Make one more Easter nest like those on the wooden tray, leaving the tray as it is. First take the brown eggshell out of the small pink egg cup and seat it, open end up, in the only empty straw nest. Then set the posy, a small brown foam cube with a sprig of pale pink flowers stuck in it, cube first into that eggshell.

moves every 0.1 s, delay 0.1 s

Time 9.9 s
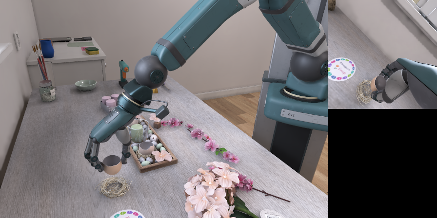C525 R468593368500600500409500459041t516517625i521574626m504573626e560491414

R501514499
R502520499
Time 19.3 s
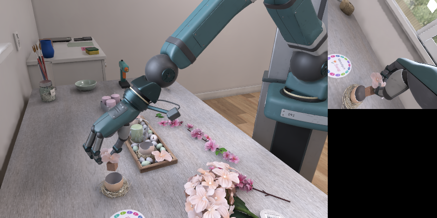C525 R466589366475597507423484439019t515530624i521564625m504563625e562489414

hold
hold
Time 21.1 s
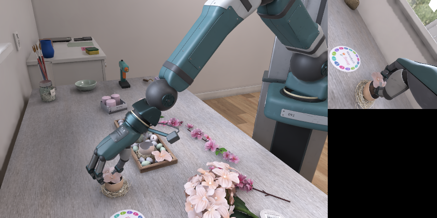C525 R466601366475597507423484439019t515530624i521564625m504563625e557494411

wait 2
Rt500498500i500501500m500502500
Rt500496500i500504500m500505500
R500498499t500494500i500507500m500507500
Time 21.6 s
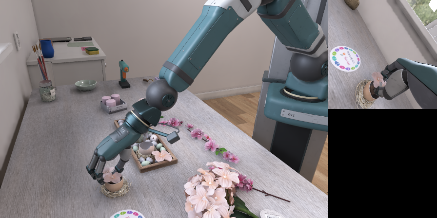C525 R466601366475597507423484439020t515529624i521564625m504564625e557494411

R501496499t500493500i500507500m500507500
R501495499t500494500i500506500m500506500
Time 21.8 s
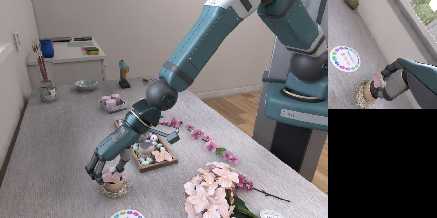C525 R466601366475597507423485439026t515526624i521567625m504567625e557494411

R501495500t500495500i500505500m500505500
R501495500t500494500i500505500m500506500
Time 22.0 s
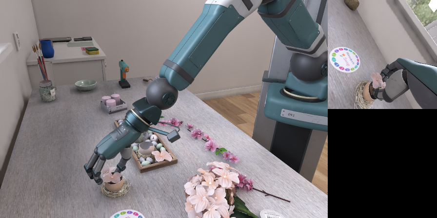C525 R466600366475597506423484438036t515522624i521572625m504572625e558493412

R502496500
R502496500t500494500i500505500m500505500
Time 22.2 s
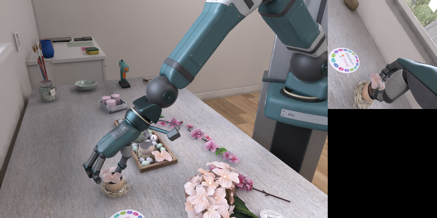C525 R466599366475597506423484438042t515518624i521575625m504576625e559493412

R501495499
R501494499t500495500i500505500m500505500
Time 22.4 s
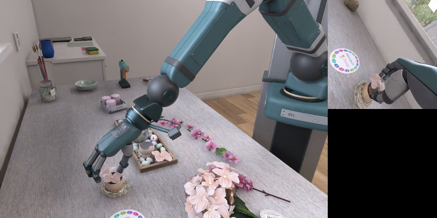C525 R467598366475597506423484438048t515515624i521578625m504578625e559492412

R501493499500499501500
R502492500t500497500i500503500m500503500
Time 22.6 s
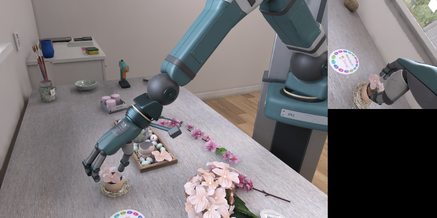C525 R467597366475597506423484438053t515513624i521581625m504581625e560491412

R502489500500500500500m500502500
R501485500
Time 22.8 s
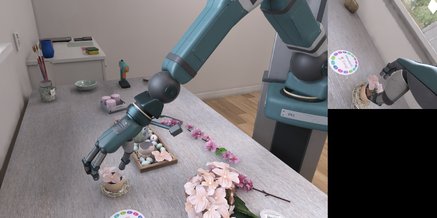C525 R467595366475597506423484438056t515511624i521582625m504582625e561490413

R500479500
R500475500
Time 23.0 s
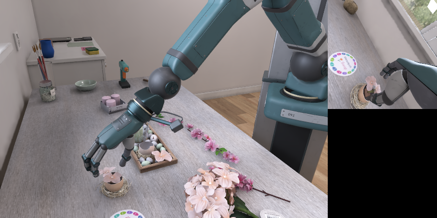C525 R468592366475597506423484438057t515511624i522583625m504583625e563488414

R500471500
R500470500
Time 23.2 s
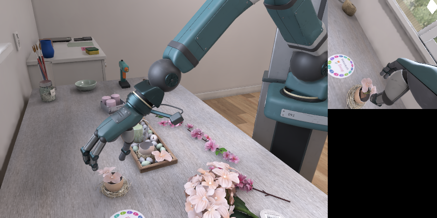C525 R468586366475597506423484438057t515511624i522583625m504583625e565486415

R500474500
R500482500
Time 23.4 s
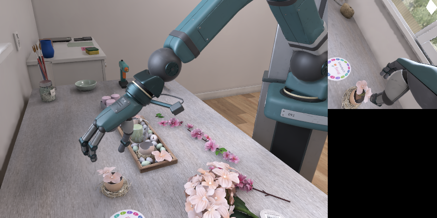C525 R468580366475597506423484438057t515511624i522583625m504583625e567484416

R500491500
hold
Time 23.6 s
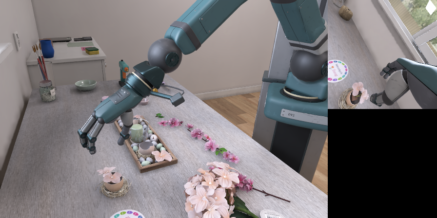C525 R468577366475597506423484438057t515511624i522583625m504583625e568483416

hold
hold
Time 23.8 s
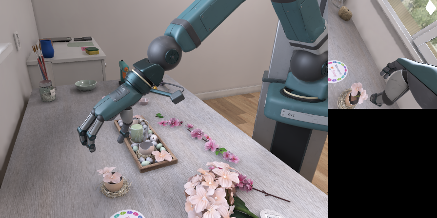C525 R467576366475597506423484438057t515511624i522583625m504583625e568483416

hold
hold
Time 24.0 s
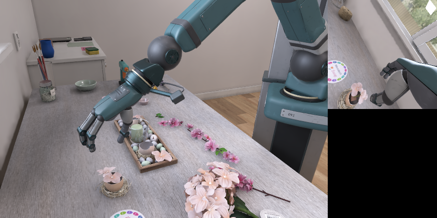C525 R467576366475597506423484438057t515511624i522583625m504583625e568483416

hold
hold
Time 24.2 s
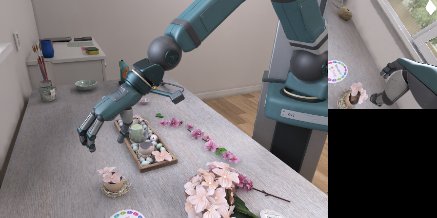C525 R467576366475597506423484438057t515511624i522583625m504583625e568483416

hold
hold
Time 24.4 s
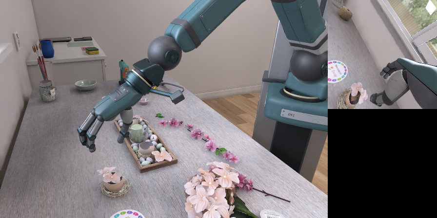C525 R467576366475597506423484438057t515511624i522583625m504583625e568483416

done
